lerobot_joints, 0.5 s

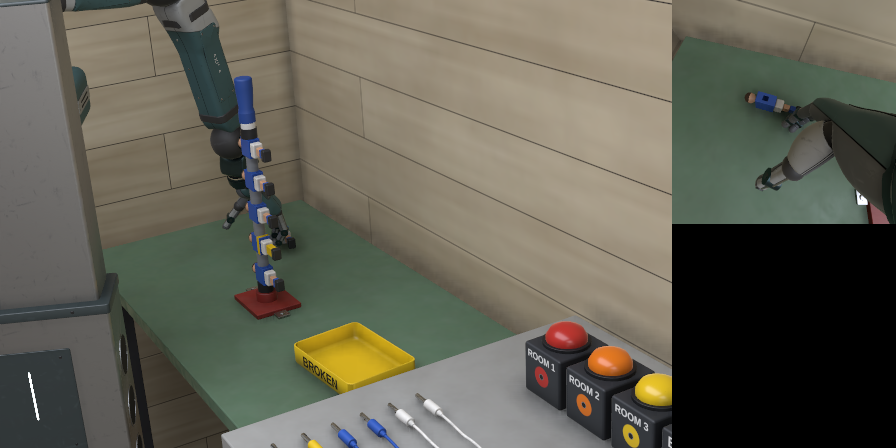R joints 41 85 80 -3 57, 489 -325 751, 29 42 -86, 1 -90 -44, 86, tips 15 -3 125, 21 96 126, 4 98 125. Torso joints 832. Base. Camera -1670 -420 1600, 93 -4 -37, -7 -99 -8
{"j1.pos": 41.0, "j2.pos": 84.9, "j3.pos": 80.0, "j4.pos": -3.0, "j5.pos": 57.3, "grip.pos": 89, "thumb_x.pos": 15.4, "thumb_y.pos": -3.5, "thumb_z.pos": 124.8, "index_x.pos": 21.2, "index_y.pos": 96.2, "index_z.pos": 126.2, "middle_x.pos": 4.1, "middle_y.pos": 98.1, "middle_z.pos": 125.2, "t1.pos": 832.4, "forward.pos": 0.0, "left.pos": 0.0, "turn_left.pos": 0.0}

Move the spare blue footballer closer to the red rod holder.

{"j1.pos": 42.2, "j2.pos": 78.1, "j3.pos": 88.0, "j4.pos": -13.5, "j5.pos": 50.0, "grip.pos": 52, "thumb_x.pos": 15.4, "thumb_y.pos": 13.3, "thumb_z.pos": 124.0, "index_x.pos": 21.2, "index_y.pos": 79.3, "index_z.pos": 125.3, "middle_x.pos": 4.1, "middle_y.pos": 79.0, "middle_z.pos": 125.2, "t1.pos": 832.2, "forward.pos": 0.0, "left.pos": 0.0, "turn_left.pos": 0.0}
